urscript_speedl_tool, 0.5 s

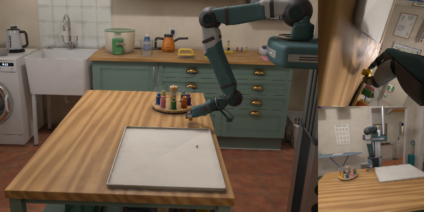R 162 573 1640, -37 52 77, -89 2 -45, 13, tips 15 27 124, 16 65 125, 6 45 63. Base. Camera 1469, 1 31 95, 100 -2 0

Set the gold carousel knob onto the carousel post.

speedl(in_tool([0.009, 0.000, 0.006, -0.01, 0.00, -0.01]), a=5)
rq_move(255)
set_thumb([0.000, 0.000, 0.000])
set_index([0.000, 0.000, 0.000])
set_middle([0.000, 0.000, 0.000])
set_base([0.000, 0.000, 0.000])
